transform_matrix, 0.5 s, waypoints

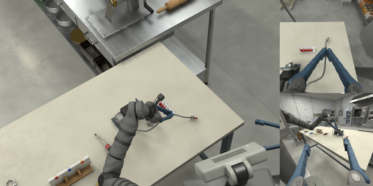R 366 -246 207, 25 97 -7, 97 -24 7, 124. L 579 121 165, 29 -63 -72, -94 -31 -11, 0. Camera -467 284 1726, 61 -2 -79, -13 -99 -8
right matrix: -0.050 0.968 0.246 0.366 0.084 -0.241 0.967 -0.246 0.995 0.069 -0.069 0.207; gripper: 0.124
left matrix: 0.159 -0.944 0.291 0.579 -0.707 -0.314 -0.633 0.121 0.689 -0.105 -0.717 0.165; gripper: 0.000

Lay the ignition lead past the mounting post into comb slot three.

right matrix: -0.050 0.968 0.246 0.366 0.083 -0.241 0.967 -0.246 0.995 0.069 -0.069 0.207
left matrix: 0.021 -0.962 0.272 0.636 -0.707 -0.207 -0.677 0.135 0.707 -0.178 -0.684 0.207
